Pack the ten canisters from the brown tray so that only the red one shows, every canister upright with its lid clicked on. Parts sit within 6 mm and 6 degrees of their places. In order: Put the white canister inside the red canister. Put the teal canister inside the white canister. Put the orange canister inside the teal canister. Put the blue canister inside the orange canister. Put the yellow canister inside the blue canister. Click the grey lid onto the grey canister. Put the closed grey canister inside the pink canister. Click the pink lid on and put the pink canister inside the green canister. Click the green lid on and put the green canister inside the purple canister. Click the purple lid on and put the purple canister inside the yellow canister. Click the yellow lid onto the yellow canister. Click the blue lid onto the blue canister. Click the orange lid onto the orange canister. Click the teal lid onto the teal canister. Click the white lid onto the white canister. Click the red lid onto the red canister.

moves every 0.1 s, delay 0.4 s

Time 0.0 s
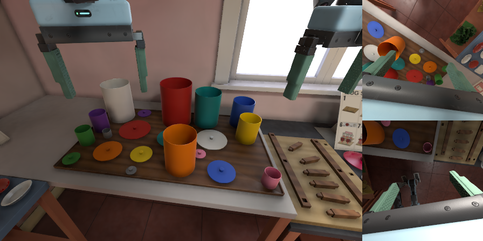C533 R558529319500600500598500522110e610486262 L465528318500600500402500479110e416497264 E488534

hold
R500497500 L500497500
R500491499e499491497 L500491499e500503505
R500484499e499482496 L500483499e500501507
R500477499501500500500e498477496 L500477499501500500500e502494506
R500473500e497476496 L501473499e506489504
R501475500e496477497 L501475500e506487502
R500479500e497478497 L500479501e505486501
R500481500e498480498 L499482501e503487501
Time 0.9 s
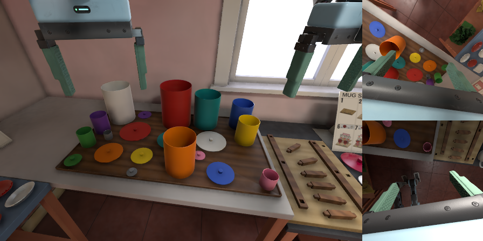C533 R558529320500600500598500522110e609487262 L465527319500600501402500479110e416502267 E488534

R500480500e498480499 L499481501e504486500
R500480500e498480499 L500480500e504484500
R500481500e498480499 L501480500e504483499
R500482501e498480499 L500481500e503481498
R500485501e499482500 L500486501e501483498
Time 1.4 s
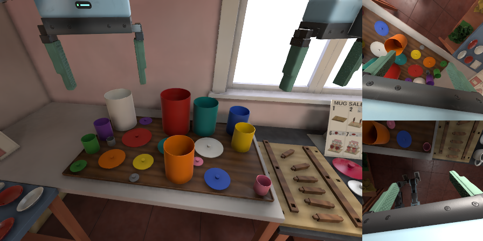C533 R557527323500600501598500522110e607486264 L464526322500600501402500479110e417507271 E488534

R500492501499500500500e500487501 L500493501499500500500e499489499
R500499501 L500499501
hold
hold
hold
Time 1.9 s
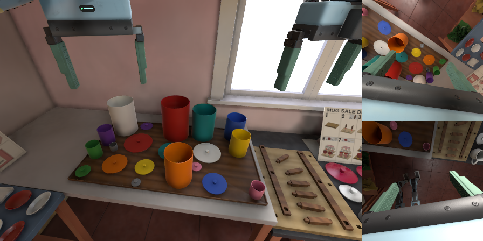C533 R556529326500600500598500522110e605486266 L464527325500600501402500479110e419508273 E488534

hold
B502500497
B508501488
B516501475
B525501463
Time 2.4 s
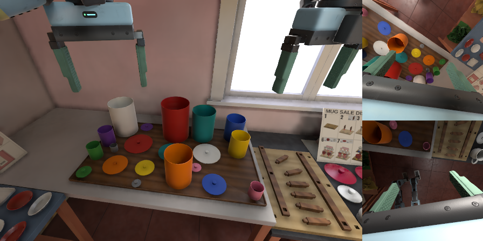C533 R556530327500600500598500522110e605486267 L464529326500600500402500479110e418508274 E488534

B532501452
B538501442
B543501434
B547501428
B549500425
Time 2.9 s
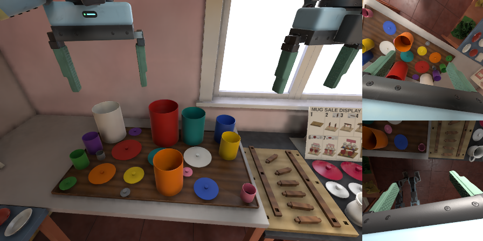C533 R556530327500600500598500522110e605486267 L464529326500600500402500479110e418508271 E488534

L500500501 B550500424
B549500426
B546501430
B542501436
B537501443
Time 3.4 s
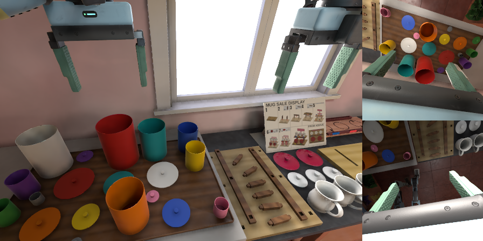C533 R557530327500600500598500522110e604486267 L464529326500600500402500479110e417508268 E488534

B530500454
B522500465
B514501477
B506501490
hold
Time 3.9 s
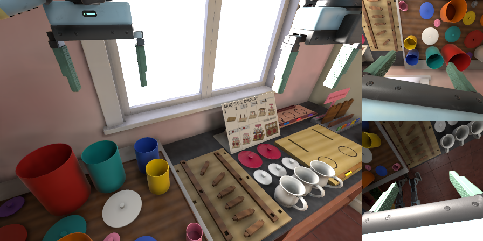C534 R556530327500600500598500522110e605486266 L464529325500600500402500479110e418508270 E488534

hold
hold
hold
hold
hold
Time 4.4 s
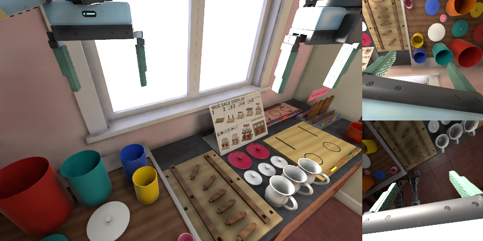C533 R556530327500600500598500522110e605486267 L464529326500600500402500479110e419508274 E488534

hold
E501501
E516508
E545522
E578539
E603551
E611555
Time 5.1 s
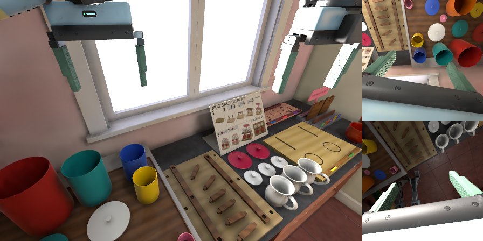C533 R557530327500600500598500522110e605486267 L464529326500600500402500479110e418508274 E488534

E598548
E568534
hold
hold
hold
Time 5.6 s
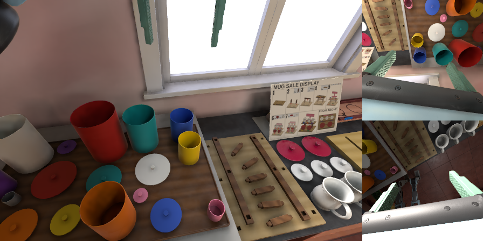C545 R590526298500600500598500483110e612482225 L503525333500600500402500518110e442504303 E510545

hold
hold
hold
R493506498e505505499 L493503503500498500476e490498502
R485512496e508508498 L484507506500495500500e479496505
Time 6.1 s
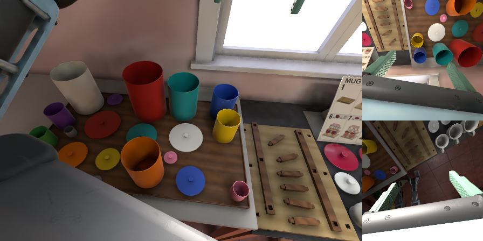C551 R603524277500600500592500460110e607479199 L527522331500600500409500541110e460502315 E524552

R477520493e507507495 L474511509500491500500e467495507
R470525489 L466514512500488500500e459493506
R468530481 L459517515500486500500e454496506
R470533473 L456518516500486500500e453505507
R478534466 L455519516500485500500e454510506
R486534462 L455520517500484500500e455512504
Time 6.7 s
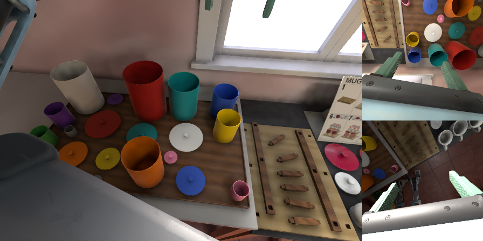C551 R595530274500600500592500460110e609482198 L519526334500600500405500532086e452501317 E524552

R495532461 L454520517500484500500e456513502
R501528465 L454519517500485500500e459514500
R504522474500499500500 L454519517500485500500e461515498
R505515483 L455519517499485500500e463513495
R503508491 L455520518500484500500
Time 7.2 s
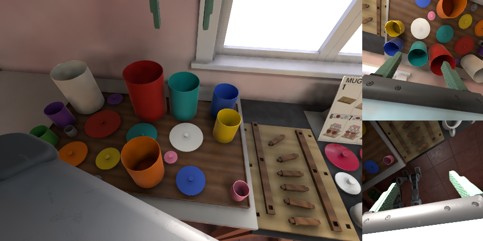C551 R584548257500600500591500460110e614487187 L495536342500600501400500504086e427503320 E524552

L454520518500484500500
L454519517500485500500
L454519517500485501500
L455519517500485501500
L455520517500485500500e474513488
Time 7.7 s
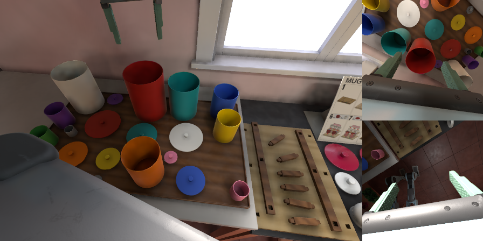C551 R585557247500600501592500460110e619498177 L470547352501600500403501474086e405511319 E524552

L454520517500484500500e476511487
L455519517500484500500e479512488
L455519517500485500500e481511488
L455519517500485500500
L454519517501485500500
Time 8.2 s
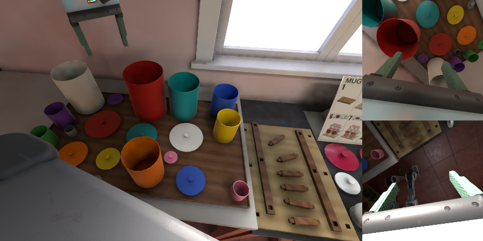C551 R586557247500600500592500460110e619498177 L447557360500600500413500451086e389520313 E524552

L454520517501484500500
L455520517500484501500
L455520517500485501500
L459518516500486500500
L463515514500488500500
